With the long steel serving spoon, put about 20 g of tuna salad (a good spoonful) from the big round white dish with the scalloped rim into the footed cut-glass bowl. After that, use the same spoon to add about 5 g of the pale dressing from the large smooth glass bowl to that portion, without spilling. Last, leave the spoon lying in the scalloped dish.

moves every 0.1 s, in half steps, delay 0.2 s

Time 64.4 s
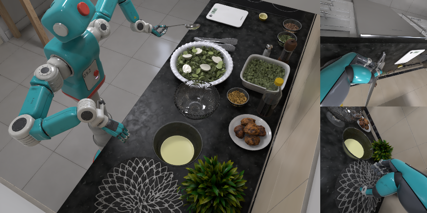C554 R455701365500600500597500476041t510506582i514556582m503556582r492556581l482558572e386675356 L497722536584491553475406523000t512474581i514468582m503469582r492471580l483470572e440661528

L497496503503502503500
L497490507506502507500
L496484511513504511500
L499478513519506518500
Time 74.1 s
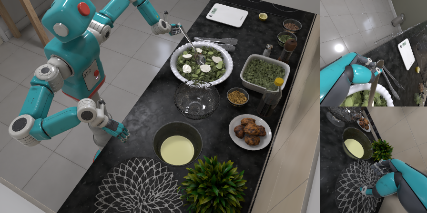C554 R455701365500600500597500476041t510506582i514556582m503556582r492556581l482558572e386676356 L516720533594515530530421447000t514473581i514467582m503469582r492473579l483470572e457662520

hold
L496502499498500498500
hold
hold
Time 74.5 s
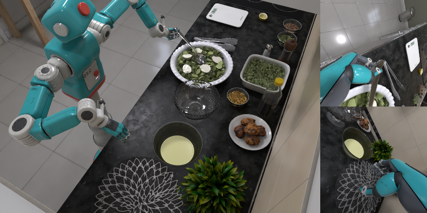C554 R455701365500600500597500476041t510506582i514556582m503556582r492556581l482558572e386676356 L514726533594513532527414456000t514473581i514467582m503470582r492473579l483470572e457665522

hold
hold
hold
hold
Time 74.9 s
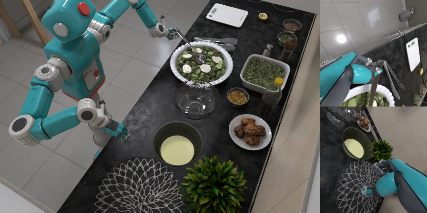C554 R455701365500600500597500476041t510506582i514556582m503556582r492556581l482558572e386676356 L514726533594513532527414456000t514473581i514467582m503470582r492473579l483470572e457665522

hold
hold
hold
hold
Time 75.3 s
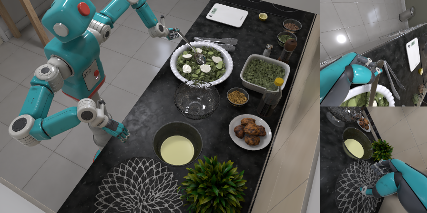C554 R455701365500600500597500476041t510506582i514556582m503556582r492556581l482558572e386676356 L514726533594513532527414456000t514473581i514467582m503470582r492473579l483470572e457665522

hold
hold
hold
hold
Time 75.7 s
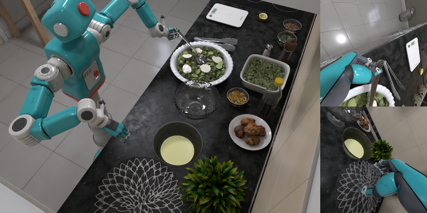C554 R455701365500600500597500476041t510506582i514556582m503556582r492556581l482558572e386676356 L514726533594513532527414456000t514473581i514467582m503470582r492473579l483470572e457665522

hold
hold
hold
hold
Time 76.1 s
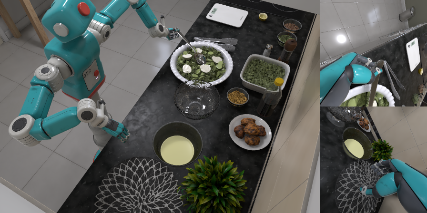C554 R455701365500600500597500476041t510506582i514556582m503556582r492556581l482558572e386676356 L514726533594513532527414456000t514473581i514467582m503470582r492473579l483470572e457665522

hold
hold
hold
hold
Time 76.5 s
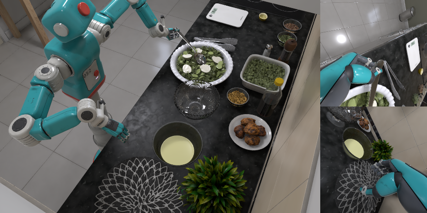C554 R455701365500600500597500476041t510506582i514556582m503556582r492556581l482558572e386676356 L514726533594513532527414456000t514473581i514467582m503470582r492473579l483470572e457665522

hold
hold
hold
hold
